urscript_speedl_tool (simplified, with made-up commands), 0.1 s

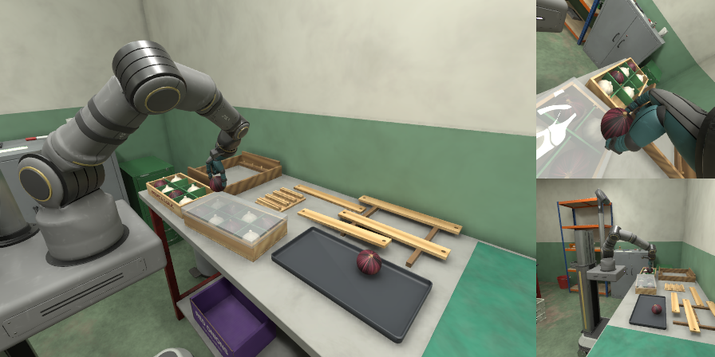R -179 320 760, 3 100 -2, -74 3 67, 33, tips 13 7 105, 13 68 105, 5 37 53. Base. Camera 1204, -2 38 92, 100 4 0

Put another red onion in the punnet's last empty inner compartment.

speedl(in_tool([-0.037, 0.230, -0.006, -0.06, -0.08, -0.66]), a=5)
rq_move(197)
set_thumb([0.000, 0.000, 0.000])
set_index([0.000, 0.000, 0.000])
set_middle([0.000, 0.000, 0.000])
set_base([0.000, 0.000, 0.00])
